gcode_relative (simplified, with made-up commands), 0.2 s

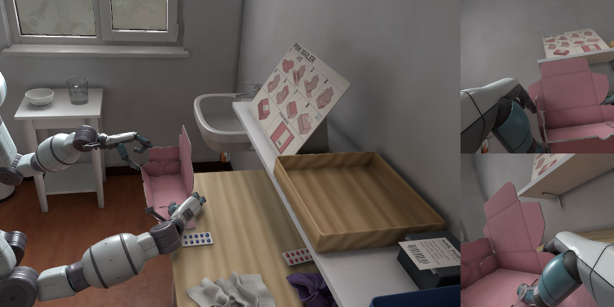R 813 -103 793, -3 85 -53, 89 27 38, 53, tips 42 27 151, 29 103 155, 6 98 154. L 684 131 861, 67 -34 -66, -74 -25 -63, 46, tips 21 -13 154, 22 -103 155, 8 -54 93. Base. Camera 651 -1282 1746, 23 83 -51, 97 -22 8

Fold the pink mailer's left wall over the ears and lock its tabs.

T1 G91 G1 X-0.2 Y0.1 Z-0.8 A0.0 B0.0 C0.0 S60.5
T2 G91 G1 X17.9 Y-10.3 Z2.9 A1.8 B1.3 C5.0 S45.6
